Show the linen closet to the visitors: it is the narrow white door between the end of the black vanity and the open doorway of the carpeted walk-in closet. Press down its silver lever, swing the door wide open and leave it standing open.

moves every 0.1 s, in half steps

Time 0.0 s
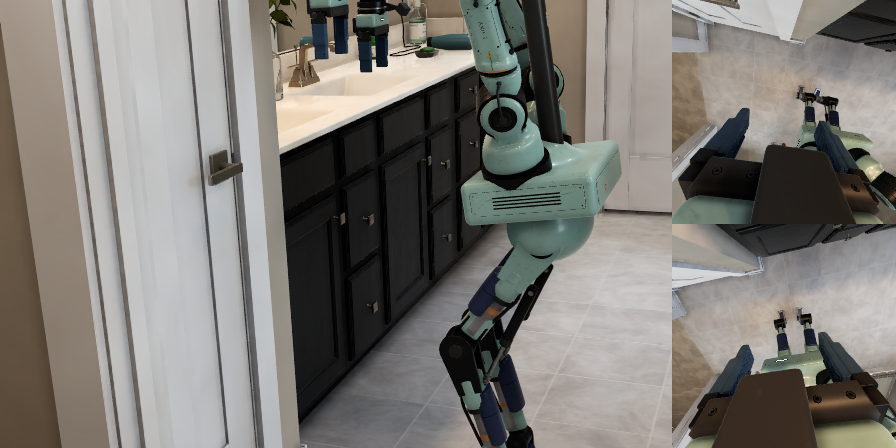C516 R519572844500600500540500592094e588515871 L494555772500600500540500591094e565512756

hold
L496504497501496502500
L492508493504490503494
L482516482508480507500
L472526474512470512495
L463534465515462517500
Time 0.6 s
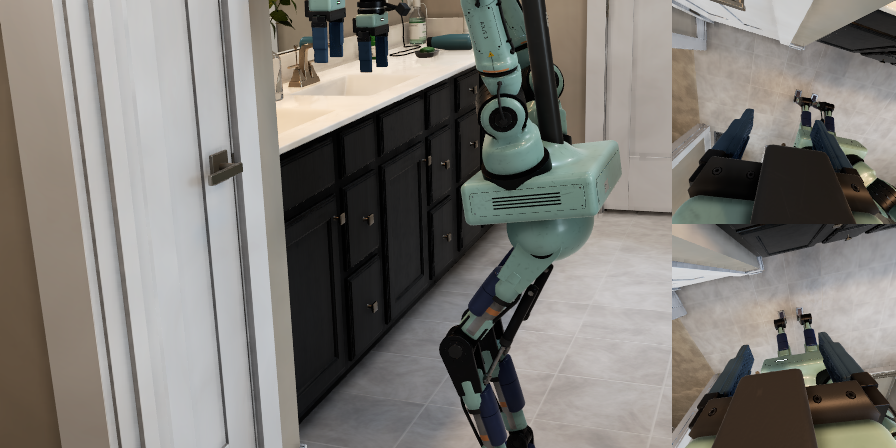C516 R519572844500600500540500592094e588515871 L492557770497600503532498595083e566512756

L459538462518458518495
L457540461518456518500
L457538461518456520496
L454538460518454520500
L456538459518454520495
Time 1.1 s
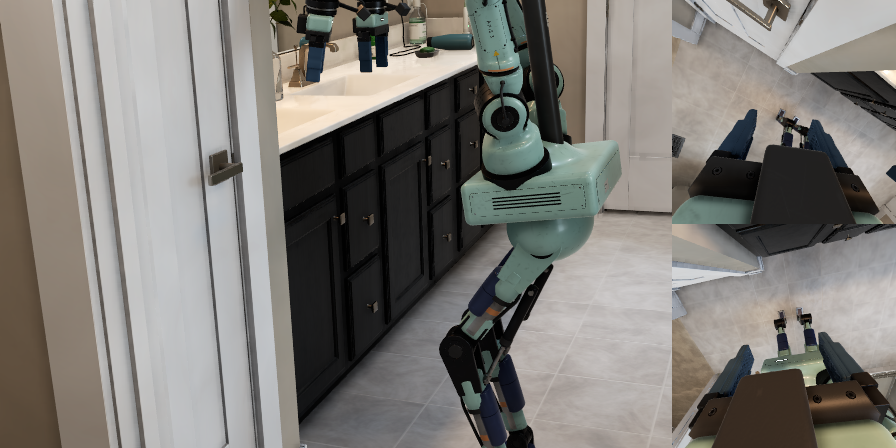C516 R519572844500600500540500592094e588515871 L483565763482598512504488599074e569512755

L455540457518454518500
L454538460518454518495
L454540460518454518500
L454540460518456520496
L454540460517456521500
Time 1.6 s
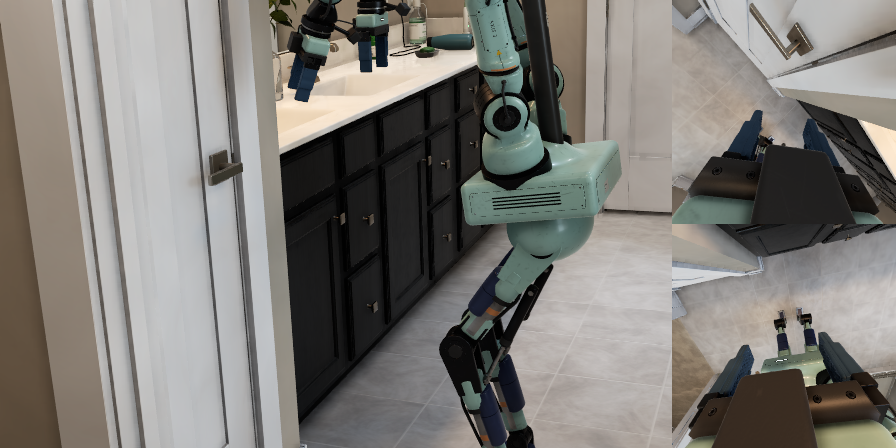C516 R519572844500600500540500592094e588515871 L474573755465592516475475593060e569512754

L454538460517456521495
L454540460518454518500
L454540460518454518500
L452540461518454518500
L453540463518454520500
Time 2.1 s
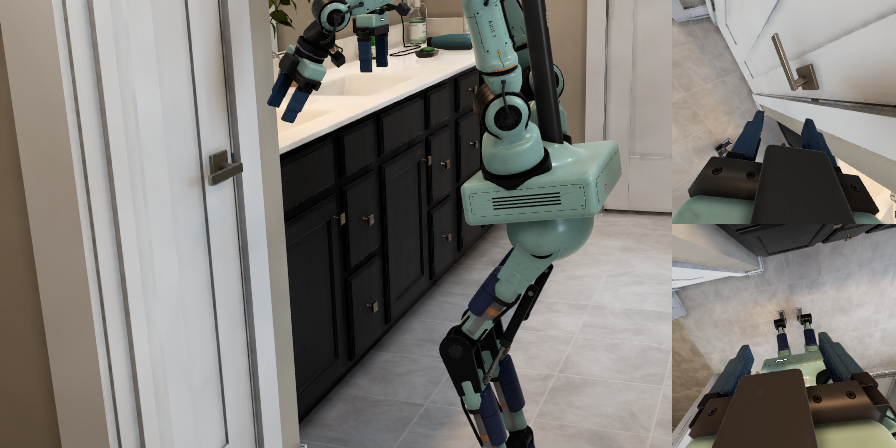C516 R519572844500600500540500592094e588515871 L465580747450586513454461580055e566513754

L451540463518454520500
L453540463518454520500
L451540463518456518500
L450542466518456518500
L449542469518456518500
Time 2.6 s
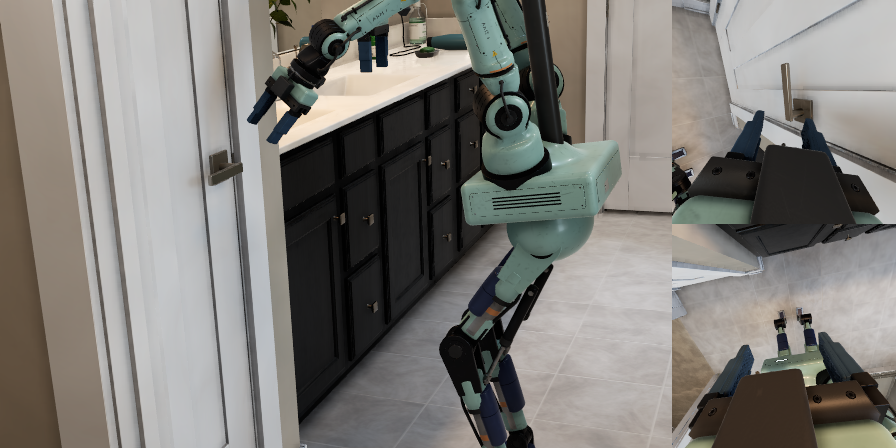C516 R519572844500600500540500592094e588515871 L455589739435576505438443554055e560515753

L449542473516454519500
L456538479515460517500
L465530488511468514500
L477520493509480509500
hold
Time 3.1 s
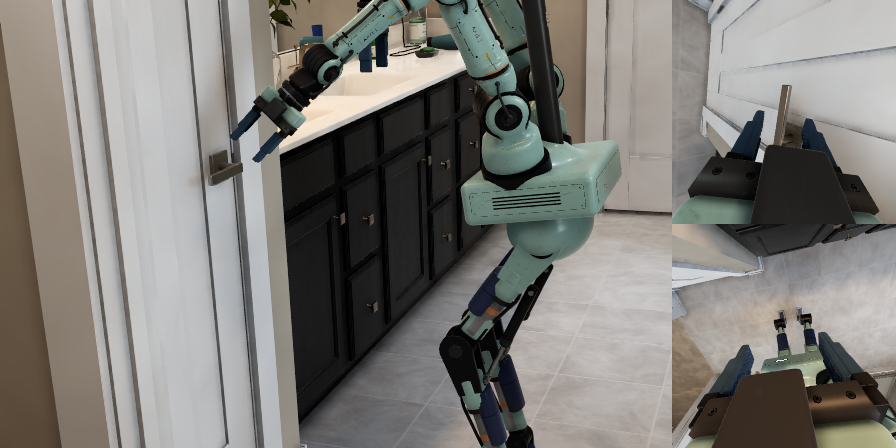C516 R519572844500600500540500592094e588515871 L446596735427569494433432531055e552518753

hold
hold
hold
L486514498
L470530497
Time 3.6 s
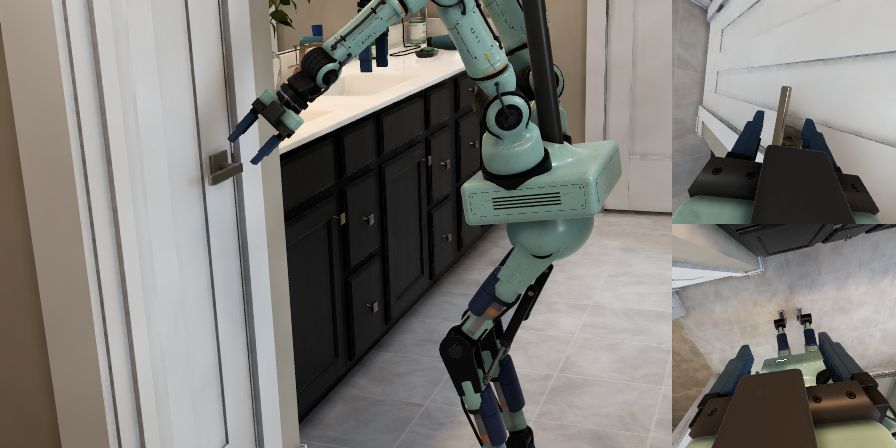C516 R519572844500600500540500592094e588515871 L445598735427568494433431529055e551519753

L445554496
L429570496
L424574494
L431568495
L447550497
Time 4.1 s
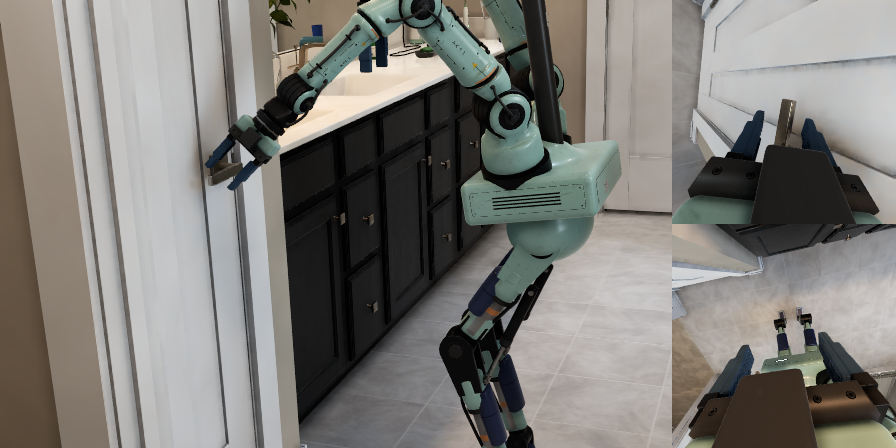C516 R519572844500600500540500592094e588515871 L432611734427568494433432529055e537528750

L463534498
L479518499
hold
hold
L500500500498500501460
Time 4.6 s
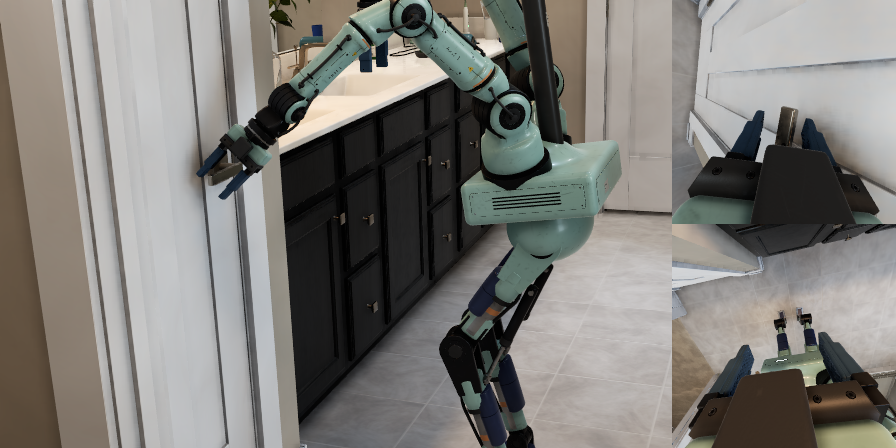C516 R519572844500600500540500592094e588515871 L428614734427568494433431529055e532533749

L500500500500500500460
L500500500500500500460
L503502501500500500474
hold
hold
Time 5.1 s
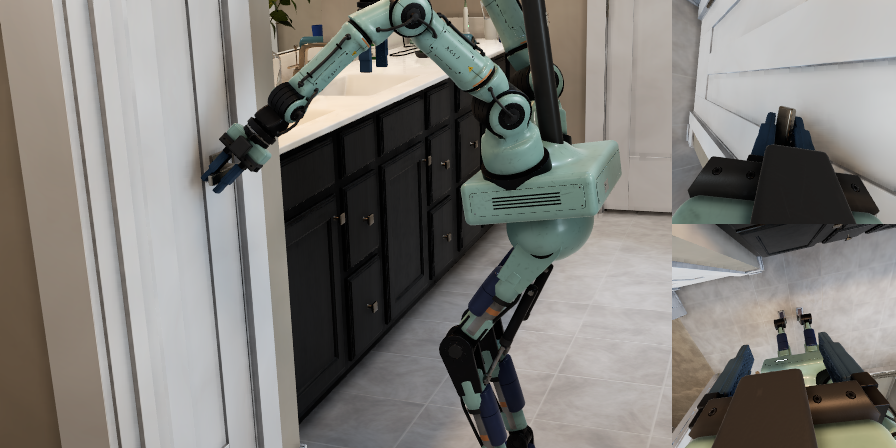C516 R519572844500600500540500592094e588515871 L428614734427568493433432530025e532532750

hold
L503512501512500497500
L504520505521500492500
L505530506532500487500
L507536510539500484500
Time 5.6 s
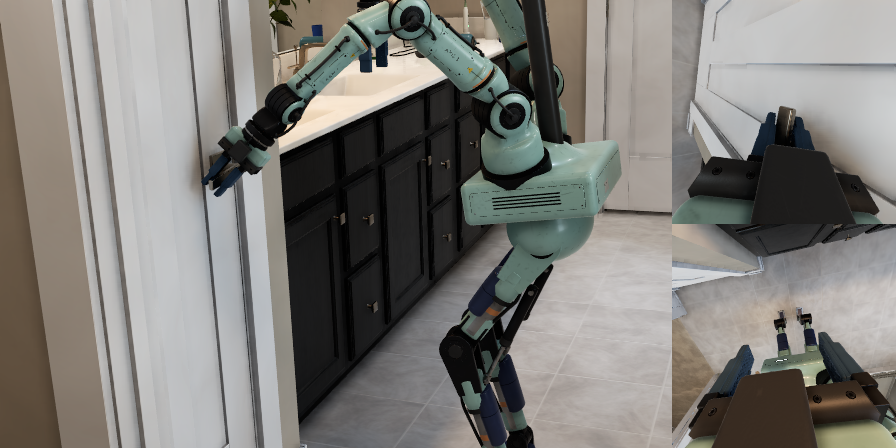C516 R519572844500600500540500592094e588515871 L428616734430572500430432522025e531534749

L509540514544500481500
L510540515546500480500
L510540517546500480500
L512540521546500480500
L513540523546500480500
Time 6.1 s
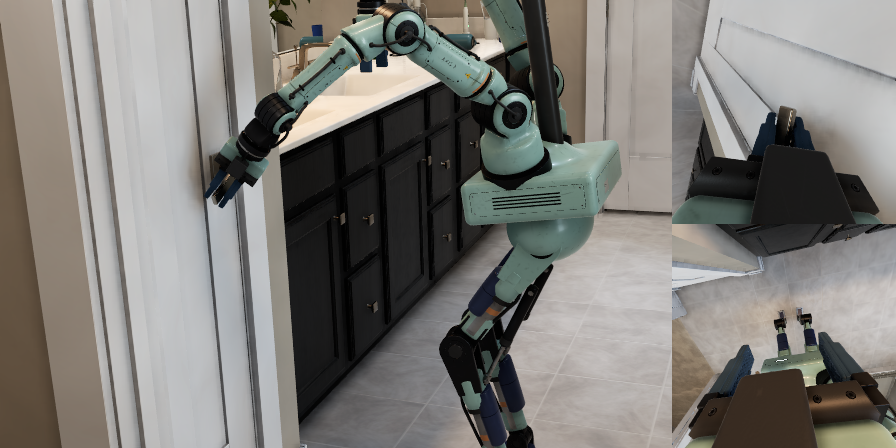C516 R519572844500600500540500592094e588515871 L429623737440577523421438503025e527541744

L512538525546500480500
L512534525542500482500
L512528521537500484500
L517522512
L525516501514504493500
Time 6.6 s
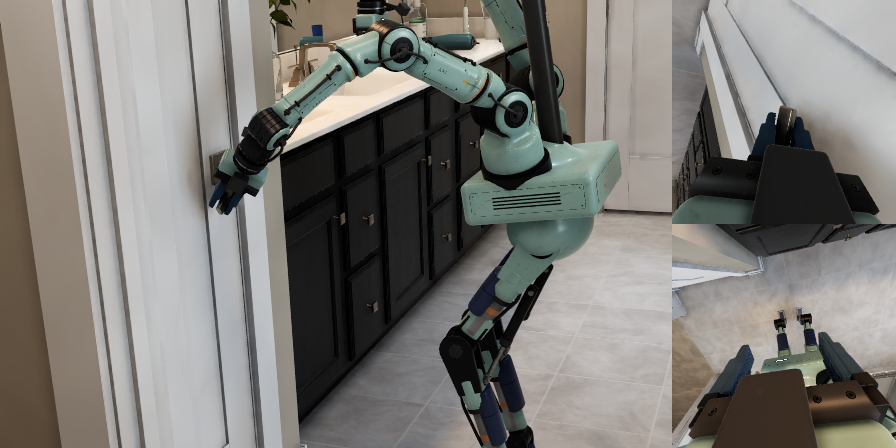C516 R519572844500600500540500592094e588515871 L431627741448575541416447490025e524548741

L544512485507510497500
L568510470503516496500
L590506448498522501500
L599502430491526504500
L595496421483528510500
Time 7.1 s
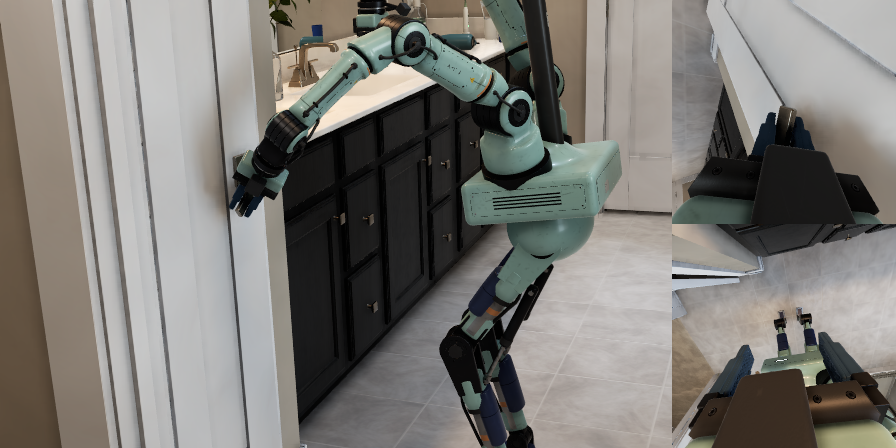C516 R519572844500600500540500592094e588515871 L444626732452575546416445502025e529546736

L592492414476528514500
L585488408473528517500
L579486406472528520500
L574484405471528523500
L569484404472526525500
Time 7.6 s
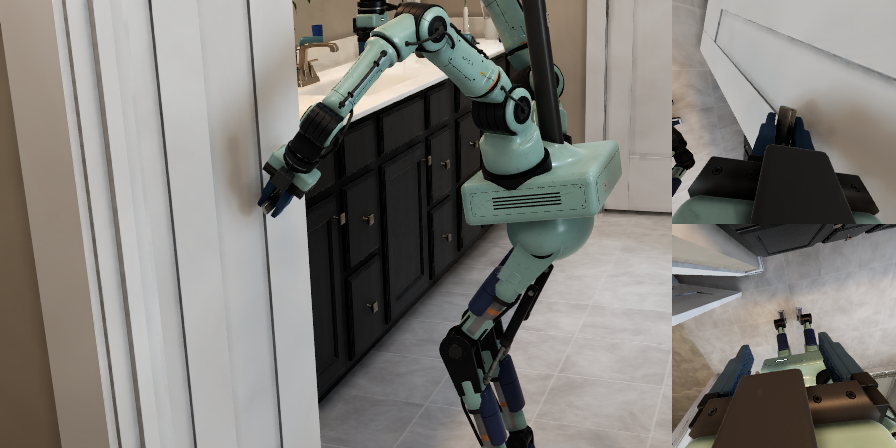C516 R519572844500600500540500592094e588515871 L460622714450576541428437529025e538539731

L566482402473526526500
L563482401474526528500
L560480398475528530500
L557478397475528532500
L553480397479528530500
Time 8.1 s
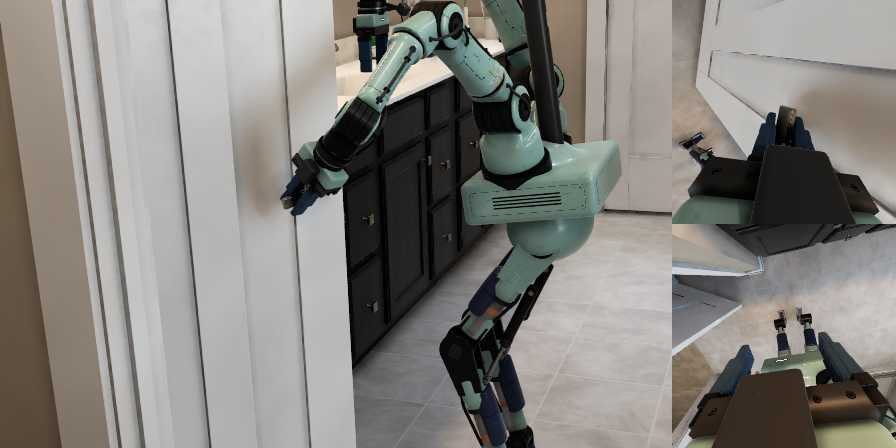C516 R519572844500600500540500592094e588515871 L472617695443573538449432553025e545539726

L549480399481528529500
L542486407486526522500
L536492418491522518500
L526498439494516512500
L516502459496512506500
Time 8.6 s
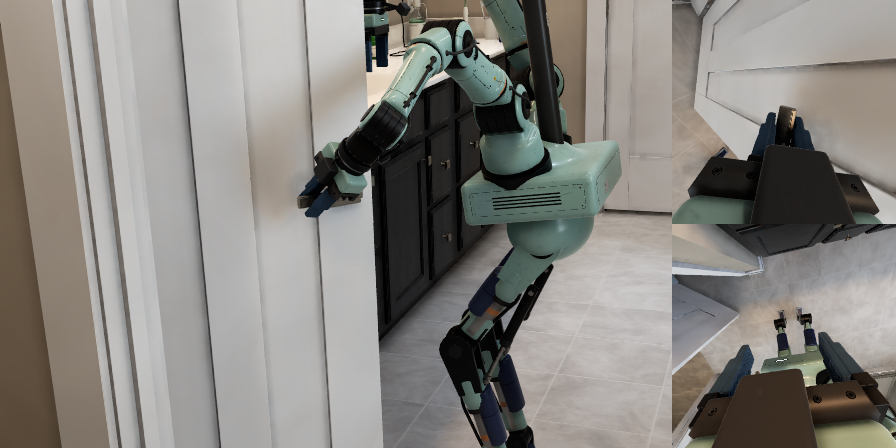C516 R519572844500600500540500592094e588515871 L480614678440569541467432565025e549547716

L507504479
L503504492
hold
hold
L500504500501500502530
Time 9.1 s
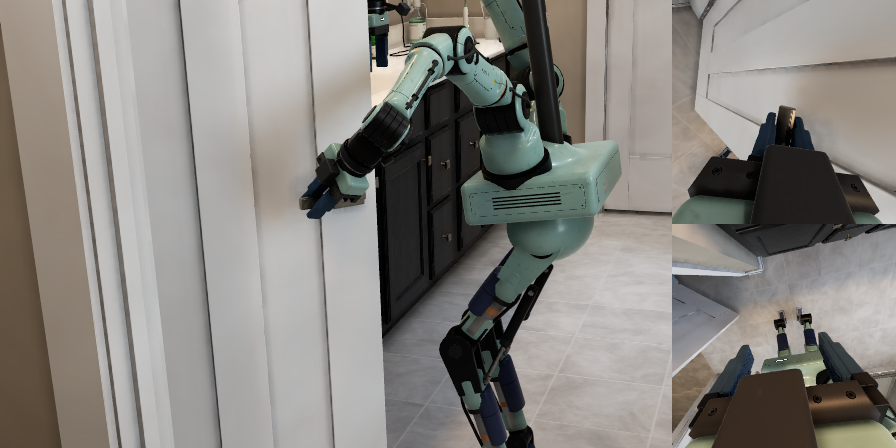C516 R519572844500600500540500592094e588515871 L481614676441569542468432566025e549550714

hold
hold
hold
L502498499
L512488492
L527476483
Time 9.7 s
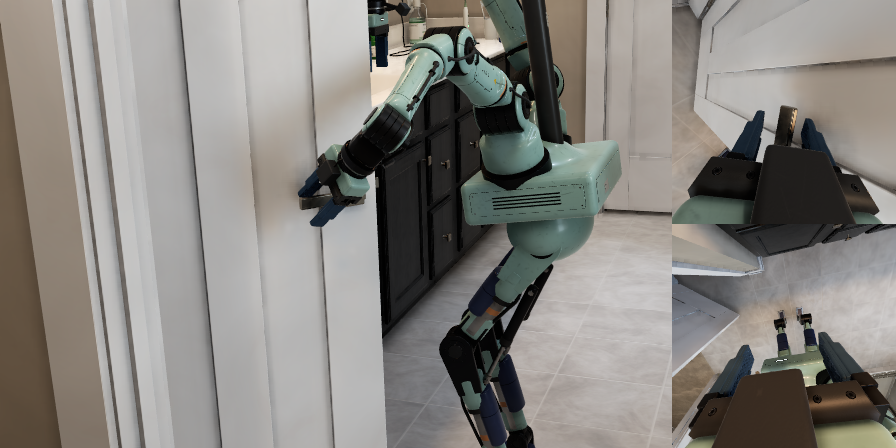C516 R519572844500600500540500592094e588515871 L481614676440568542469431566054e549550714

L558460468502496504500
L589452459503490507500
L615462458506480513500
L628480465510470517490
L628506480513462523500
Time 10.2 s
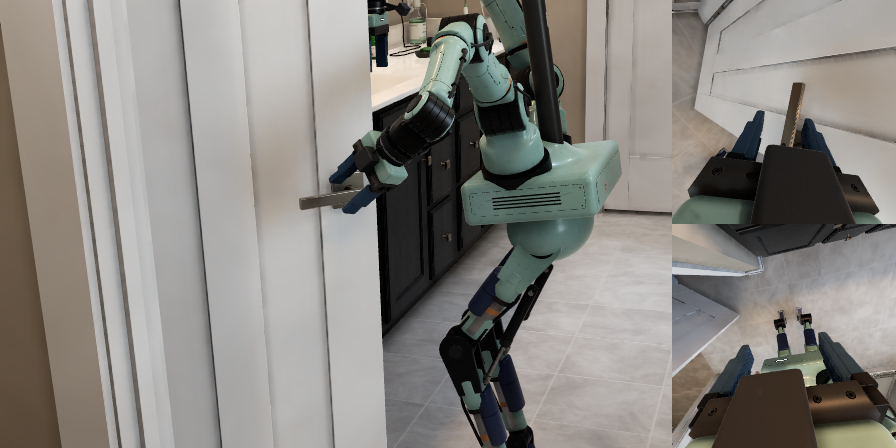C516 R519572844500600500540500592094e588515871 L498607669433563539467428561051e558544714

L624528494512458525474
L616550511513456527500
L606562527513458527483
L591576545515458526500e531496494
L572584563514458524495e521508488
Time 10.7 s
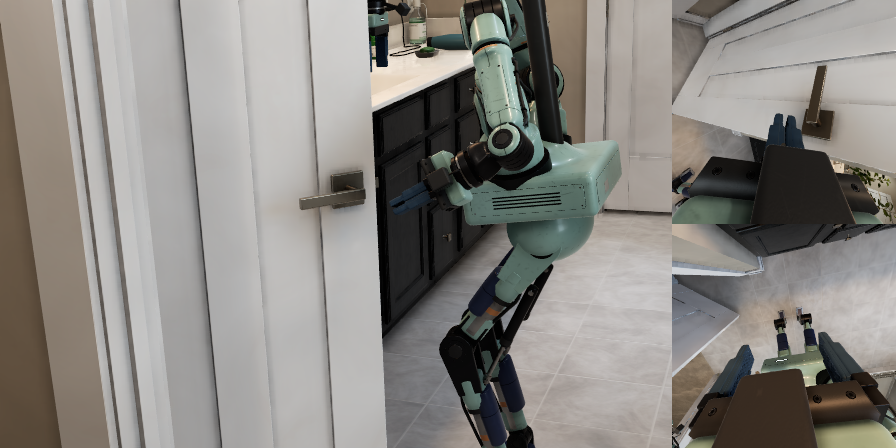C516 R519572844500600500540500592094e588515871 L521615671414546521466417544005e568538715

L550590576514456524500e507522481
L530592585514456524500e500536473
L509590593512456525500e498552463
L496588597512458525500
L483586599512458525500
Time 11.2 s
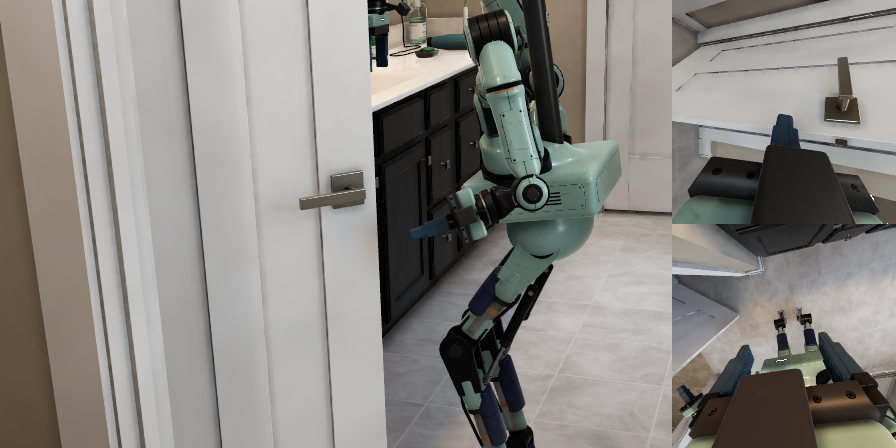C516 R519572844500600500540500592094e588515871 L527633688404528496472408526000e569546709

L473582600514458524500
L465580599514458524500
L458578598514458524500e503658447
L452578594514456524500e499682456
L442574588512456525500e502700472
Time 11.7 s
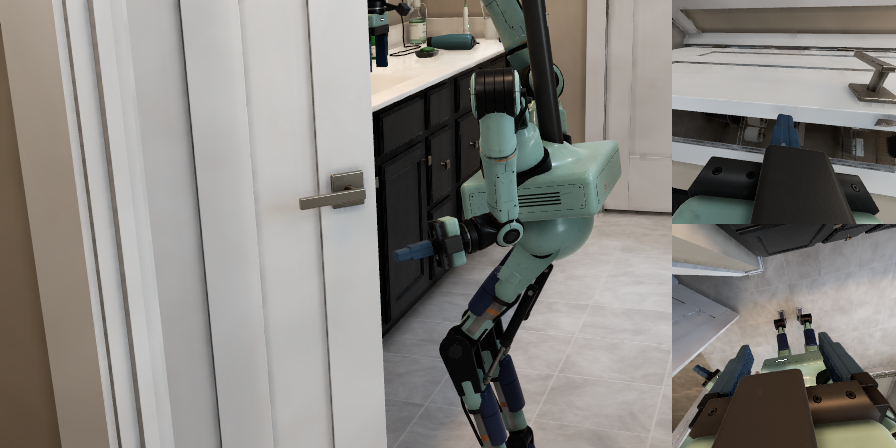C516 R519572844500600500540500592094e588515871 L519650708405512470484402510000e569573698

L426568573512458525500e503702492
L412558551511460523500e517688507
L406544516511468519500e518640514
L412528483509476514500e509586514
L434514456e503528505
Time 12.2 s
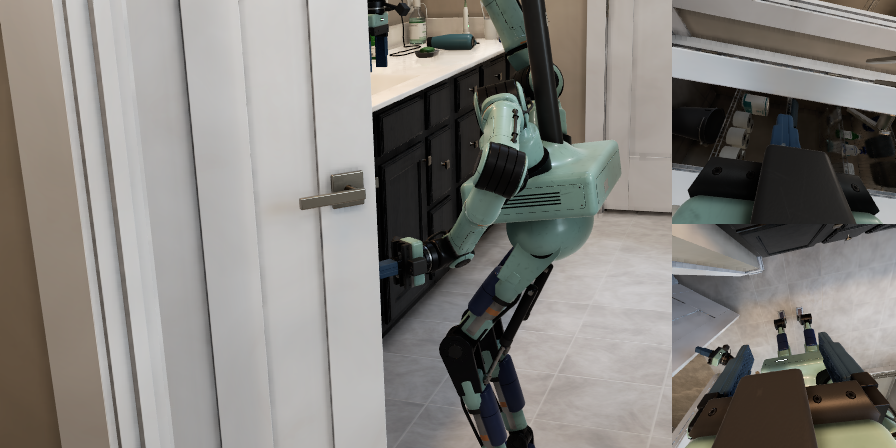C516 R519572844500600500540500592094e588515871 L503661716415502447498400500000e571606698

L456506446502494504500
L477502458
hold
L497500490
hold
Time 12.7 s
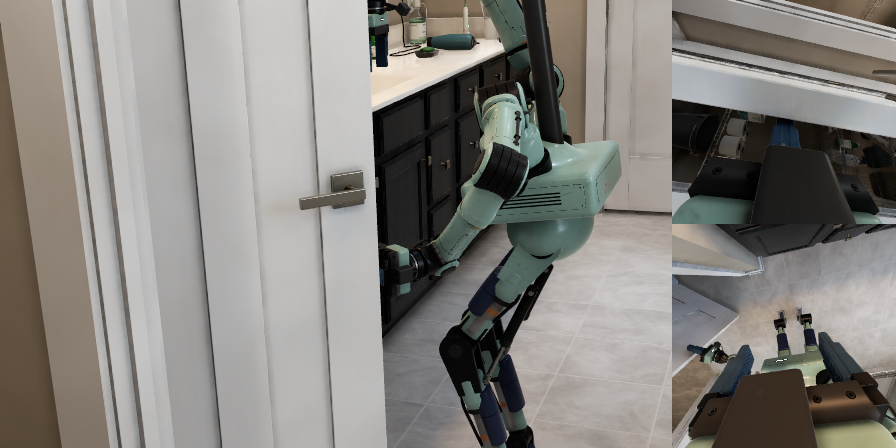C516 R519572844500600500540500592094e588515871 L497661709417501445500400499000e571606698

hold
hold
L507500483500498500500
L518500463
L529500440502494499500
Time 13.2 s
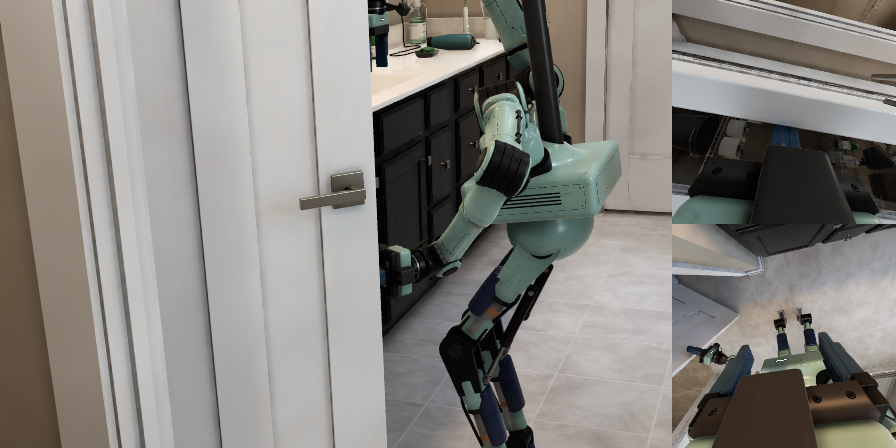C516 R519572844500600500540500592094e588515871 L498661707417501444500400499000e572605697

L540500421502490499500
L548502401503486496500
L554502385503484496500e553456490
L556500371505482496500e554454492
L555500360505480496500e548456494
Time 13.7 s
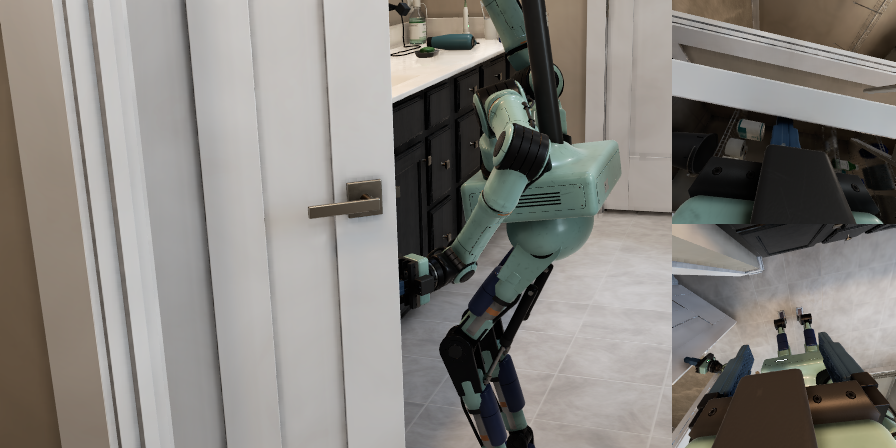C516 R519572844500600500540500592094e588515871 L508662685423504437498400497000e581597695

L549500357505480496500e540458496
L543500355503480496500
L536500354503480496500
L530498355503480496500
L524498355502480495500
